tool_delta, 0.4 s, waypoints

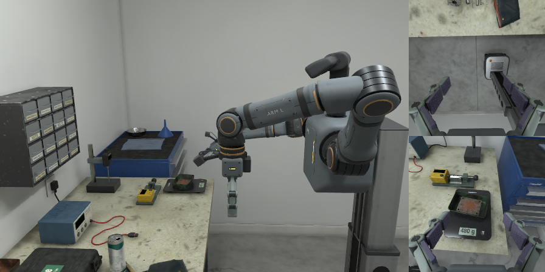R -40 622 1799, -79 62 2, 2 0 100, 106. L 67 428 865, 0 100 0, 7 0 100, 106. Camera 767, 0 26 97, 100 2 0

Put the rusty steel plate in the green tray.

R499501498 L500500500500500500500
